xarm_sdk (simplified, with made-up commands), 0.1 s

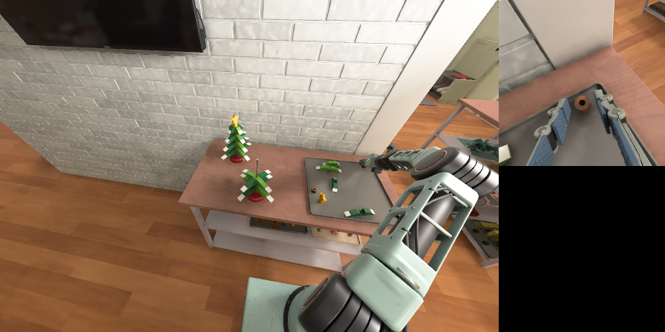R 750 -400 40, 68 -18 -71, -25 -97 0, 42. Base. Camera 0 147 687, 70 11 -71, 15 -99 0
arm.set_servo_cartesian([750.1, -399.7, 40.4, 179.8, -44.9, -14.7])
arm.set_gripper_position(259)
base.move(0.0, 0.0, 0.0)

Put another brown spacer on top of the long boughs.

arm.set_servo_cartesian([753.7, -400.3, 30.7, 179.8, -45.1, -14.7])
base.move(-0.1, 0.2, 0.0)
